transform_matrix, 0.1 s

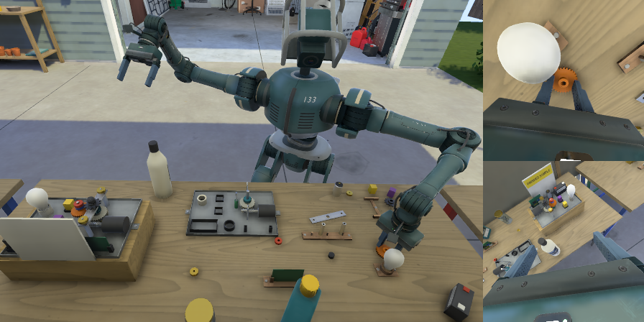R 426 -467 408, 72 7 -69, 10 -100 0, 110. L 348 448 21, 1 -1 -100, -49 -87 1, 36. Base. Camera 1009 275 743, -69 -38 -61, -49 87 2
right matrix: 0.683 0.096 0.724 0.426 0.063 -0.995 0.072 -0.467 0.728 -0.003 -0.686 0.408; gripper: 0.110
left matrix: 0.869 -0.494 0.005 0.348 -0.494 -0.869 -0.010 0.448 0.010 0.006 -1.000 0.021; gripper: 0.036
base: 0.000 0.000 0.000

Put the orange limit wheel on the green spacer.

left matrix: 0.869 -0.494 0.006 0.347 -0.494 -0.869 -0.010 0.448 0.010 0.005 -1.000 0.016
